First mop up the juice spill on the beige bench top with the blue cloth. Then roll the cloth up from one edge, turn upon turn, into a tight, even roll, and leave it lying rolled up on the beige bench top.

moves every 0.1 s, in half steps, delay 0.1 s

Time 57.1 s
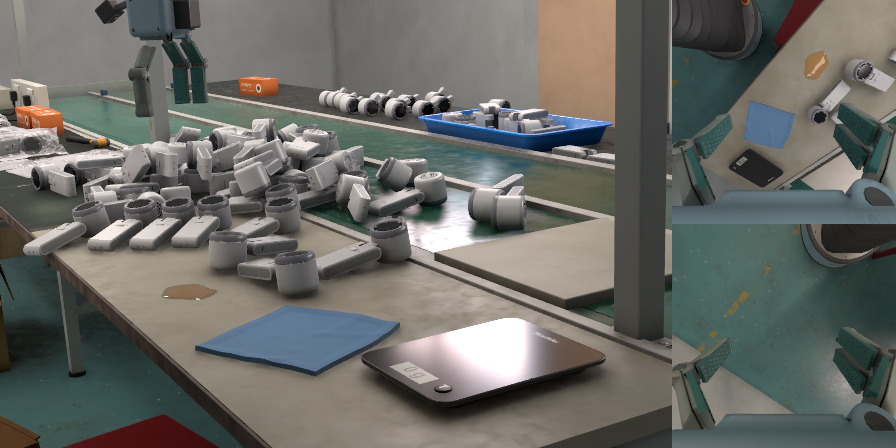C513 R414563376500600500530500595120e362525399 L448532567500600500530500595120e405442595

hold
L502498501
L509496509500498496500
L521494523500492491500
L535490540501486487500
L549488557501480482500
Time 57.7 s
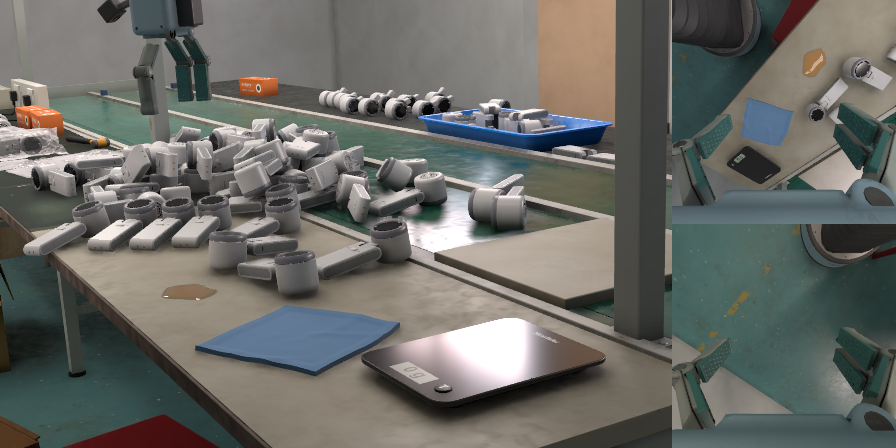C513 R414563376500600500530500595120e362525399 L452530572505600500525499597120e402446598

L553488573501474478500
L555492586502466476500
L554504596502460476500
L546520599500452479500e473616528
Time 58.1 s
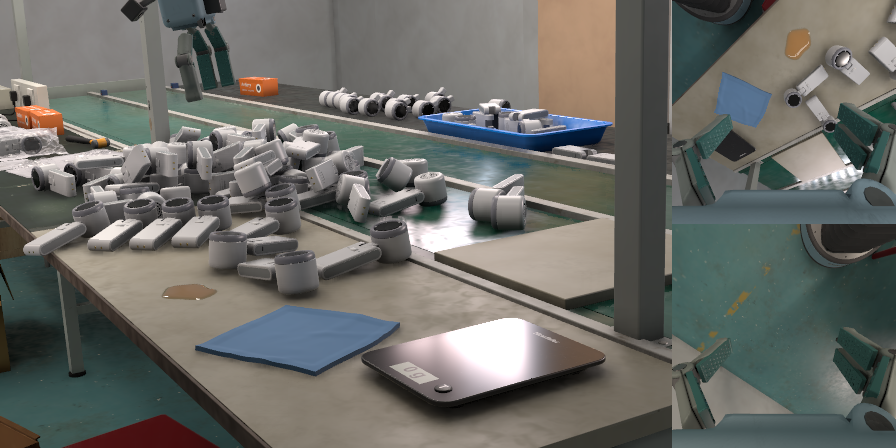C513 R414563376500600500530500595120e362525399 L463529589520598502503497600120e396461607

Re502500501 L535540593497446485500e484636512
L527564575495442493500
L519588545493442501500
L521606507490442506500
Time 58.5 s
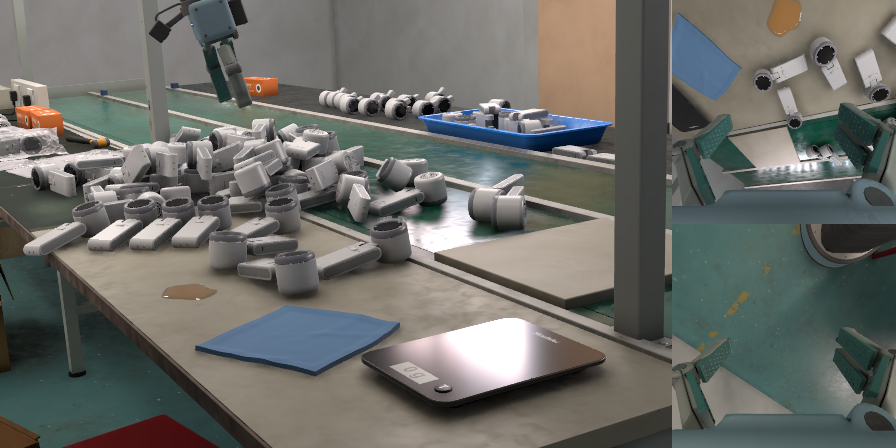C513 R414563376500600500530500595120e362525399 L469538603525597505470503595120e395489605

L532614472492442507500
L544614437494446506500
L550606409498452503500
L551588384503460504500
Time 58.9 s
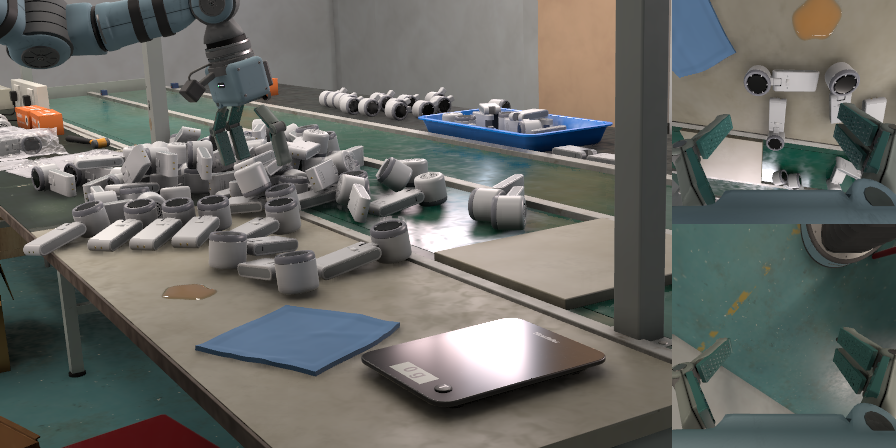C513 R415563376500600500530500595120e362525399 L477564594516598505433507574120e408512585

L547568366504468505500
L541546356507476504500
L535526355510484503500
L529510365511490501500
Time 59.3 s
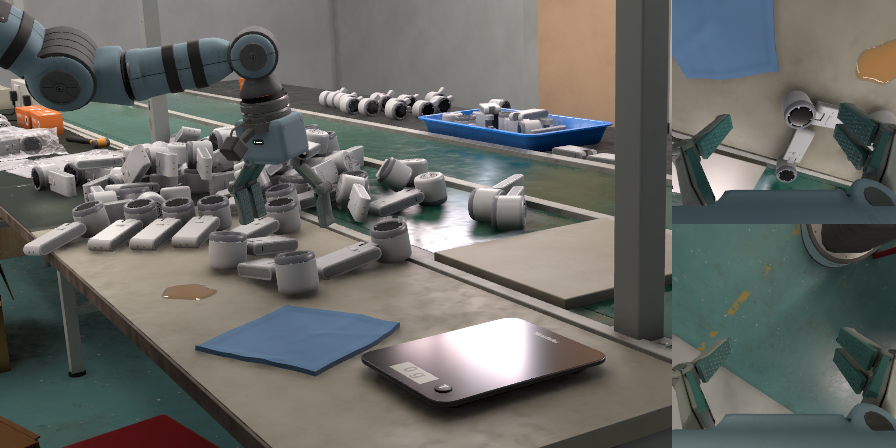C513 R415563376500600500530500595120e362525399 L486575566510599512420501560120e420518558

L523498385509494500500
L518490405507498499500
L512488433505500498500
L506492460
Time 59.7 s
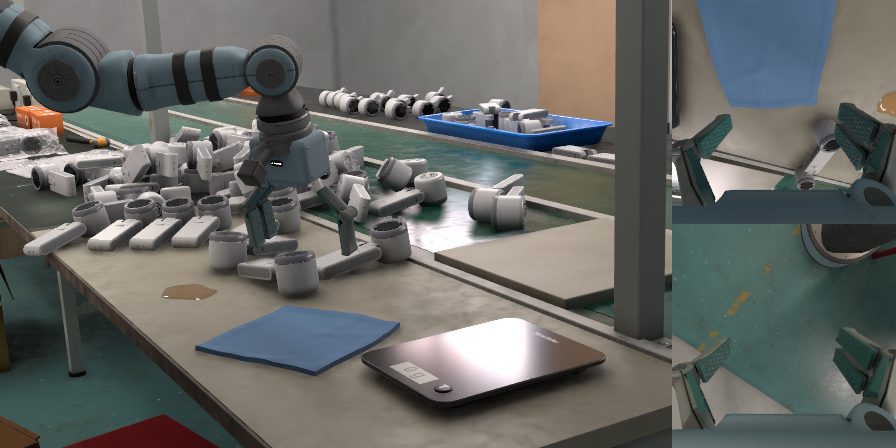C513 R415563376500600500530500595120e362525399 L490574547509598518419497558120e425515542

L501498482
hold
L500500500
hold
